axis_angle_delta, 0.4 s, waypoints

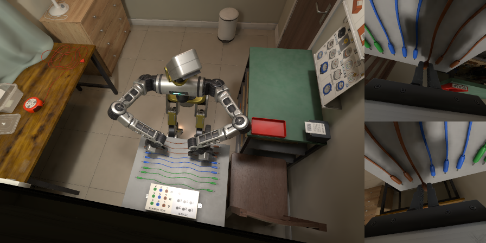R 398 -193 49, -1 -60 -80, 100 -4 2, 11. L 405 249 45, 1 60 -80, -100 -1 -2, 11. Base. Camera 797 219 1265, -44 -15 -88, -16 98 -9

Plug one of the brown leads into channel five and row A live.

right position: 1.3 0.3 7.4; rotation: 0.83 -0.39 -0.39 24.5; gripper: 0.0
left position: 0.8 0.0 6.8; rotation: -0.85 -0.36 0.38 24.9; gripper: 0.0
base: 0.0 0.0 -0.1
